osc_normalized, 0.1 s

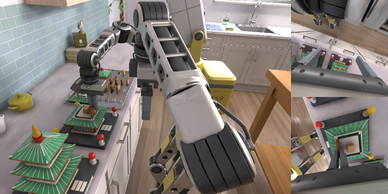R 416 42 1045, 0 0 -100, 99 -13 0, 6. L 200 259 1233, 0 0 -100, 0 100 0, 110. Base. Camera 206 669 1516, -1 -84 -55, -100 -2 4

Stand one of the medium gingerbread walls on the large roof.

[0.000, 0.000, 0.000, 0.000, 0.000, 0.000, 0.69, 0.000, 0.000, 0.000, 0.000, 0.000, 0.000, -1.00, 0.000, 0.000, 0.000]
